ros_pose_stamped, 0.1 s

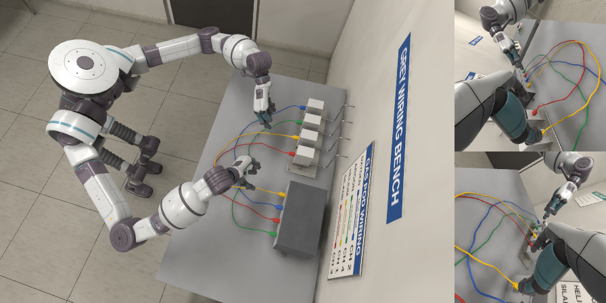R 884 -147 175, 57 3 -82, 1 100 4, 48, tips 21 11 154, 22 105 155, 9 54 93. L 884 141 195, 53 -1 -85, 0 100 -2, 49, tips 21 -11 153, 22 -105 154, 9 -55 92. Base. Camera 927 -596 1321, -15 41 -90, 96 29 -2
right_pose: {position: {x: 0.8835, y: -0.1468, z: 0.1750}, orientation: {x: 0.010, y: 0.954, z: 0.019, w: 0.301}}
right_gripper: {position: 0.0483}
right_thumb: {thumb_x: 0.0213, thumb_y: 0.0110, thumb_z: 0.1535}
right_index: {index_x: 0.0215, index_y: 0.1050, index_z: 0.1545}
right_middle: {middle_x: 0.0088, middle_y: 0.0545, middle_z: 0.0928}
left_pose: {position: {x: 0.8837, y: 0.1409, z: 0.1953}, orientation: {x: -0.004, y: 0.961, z: -0.008, w: 0.275}}
left_gripper: {position: 0.0486}
left_thumb: {thumb_x: 0.0213, thumb_y: -0.0108, thumb_z: 0.1533}
left_index: {index_x: 0.0216, index_y: -0.1049, index_z: 0.1544}
left_middle: {middle_x: 0.0089, middle_y: -0.0547, middle_z: 0.0924}
base: {forward: 0.0000, left: 0.0000, turn_left: 0.000}

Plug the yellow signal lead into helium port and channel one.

finished: true
